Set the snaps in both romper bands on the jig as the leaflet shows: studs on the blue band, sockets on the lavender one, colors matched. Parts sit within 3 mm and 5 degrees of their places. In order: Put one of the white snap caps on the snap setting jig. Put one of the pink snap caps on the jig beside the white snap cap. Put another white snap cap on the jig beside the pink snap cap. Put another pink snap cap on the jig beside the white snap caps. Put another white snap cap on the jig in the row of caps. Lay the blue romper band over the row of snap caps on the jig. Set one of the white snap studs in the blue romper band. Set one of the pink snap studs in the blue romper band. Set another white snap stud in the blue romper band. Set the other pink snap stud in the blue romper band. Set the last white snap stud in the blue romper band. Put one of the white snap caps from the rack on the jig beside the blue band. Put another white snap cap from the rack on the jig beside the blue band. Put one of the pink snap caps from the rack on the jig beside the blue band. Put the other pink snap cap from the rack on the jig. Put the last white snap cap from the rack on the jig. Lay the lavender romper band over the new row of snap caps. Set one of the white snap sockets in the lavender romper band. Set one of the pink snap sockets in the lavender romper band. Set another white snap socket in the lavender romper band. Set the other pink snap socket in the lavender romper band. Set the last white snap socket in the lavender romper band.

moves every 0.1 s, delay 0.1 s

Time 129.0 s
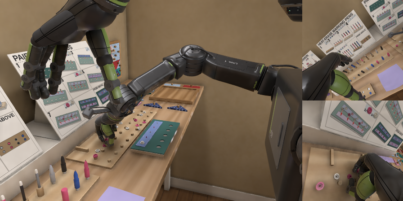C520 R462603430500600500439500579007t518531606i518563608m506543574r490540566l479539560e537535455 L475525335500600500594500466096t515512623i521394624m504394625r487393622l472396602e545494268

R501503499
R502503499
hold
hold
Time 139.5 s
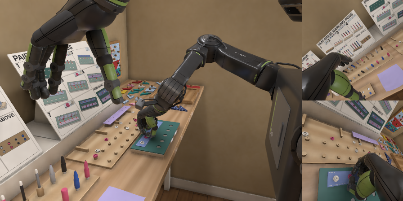C520 R497601439500600500439500579000t518537607i519556608m507543574r491541566l479539560e556528478 L475525335500600500594500466096t515512623i521394624m504394625r487393622l472396602e545494268

R502501500t500499499i500498499r500500499
R502502501t501502498i501497498m500500498r499500498l500500498
Rt501506497i501494497m500500497r499500497
R502501500m500500497r500500497l501500497
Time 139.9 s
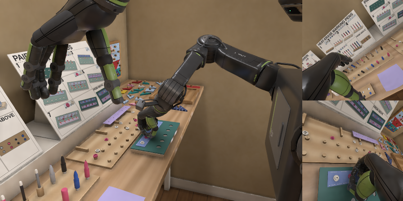C520 R498601439500600500439500579000t518538605i519551607m507543574r490541565l479539559e556528478 L475525335500600500594500466096t515512623i521394624m504394625r487393622l472396602e545494268

R501502500m500500497r500500497l501501497
Rt500505498i501496498m500500497r500500497
Rm500500497r500500497l500500498
Rm500500497r500500497l500500498
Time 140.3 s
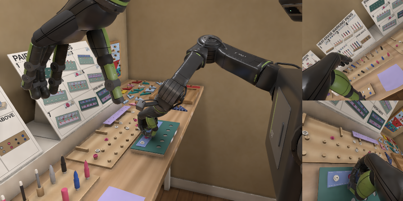C520 R498601439500600500439500579000t518539605i520550606m507543570r490541561l479540555e556528478 L475525335500600500594500466096t515512623i521394624m504394625r487393622l472396602e545494268

Rm500500497l500500498
Rr500500498
R501499500t500501499i500500499m500500501r500500501l500500501
R501496502t500496501i499507501m500500505r500500504l500500503
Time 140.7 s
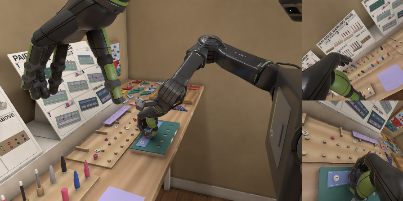C520 R498601439500600500439500579000t518540605i520550606m507543566r490541559l479540553e556528478 L475525335500600500594500466096t515512623i521394624m504394625r487393622l472396602e545494268

R497494507500502500500t499491503i498513502m500500506l500499503
R491493512500506500500i498512502m500500506
R485496519500510500500t499494501r500500502l500500502e497498497
R479499524500513500500t500498499r500500502l500500502
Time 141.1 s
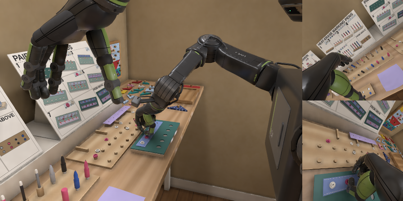C520 R495600443501600500444501583006t517532608i518562608m507543573r490540563l479539556e557528478 L475525335500600500594500466096t515512623i521394624m504394625r487393622l472396602e545494268

R477500528500514501500r500500503l500500503
R478501530500514500500
R478499530501514500500
R478499528501515501500
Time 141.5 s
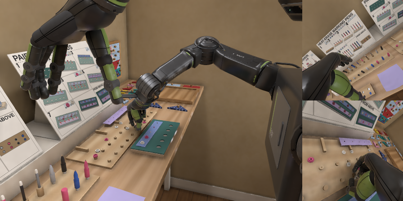C520 R485600455501600499463501593007t517531606i518563608m507543574r490540566l479539559e554529476 L475525335500600500594500466096t515512623i521394624m504394625r487393622l472396602e545493268

R478498528501515501500
R478499527500514500500
R480501526500513500500
R483504523501512501500
